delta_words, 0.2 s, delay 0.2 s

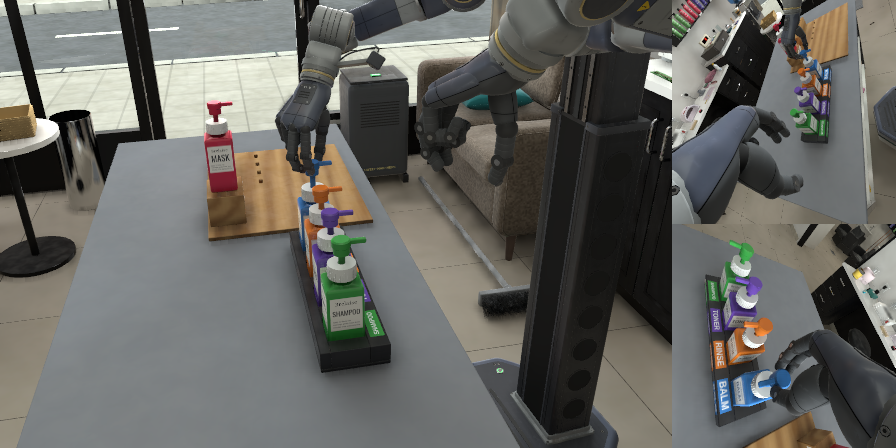R -56 432 1055, 1 100 5, -50 5 -87, 20, tips 15 29 124, 24 64 125, 6 64 124, -10 43 56, -22 42 51. L 135 275 655, 0 100 0, 70 0 -72, 54, tips 16 -12 125, 24 -82 126, 6 -81 125, -10 -40 66, -22 -39 60. Base. Camera 627, -2 46 89, 100 3 0

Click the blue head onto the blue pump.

R down 14 away 1 tipaway 0 close 16t502519494i499493498m500492498r500499500l500500500 L right 0 tipaway 0 close 1t500501500i500500500m499500500l500500500 B500500500
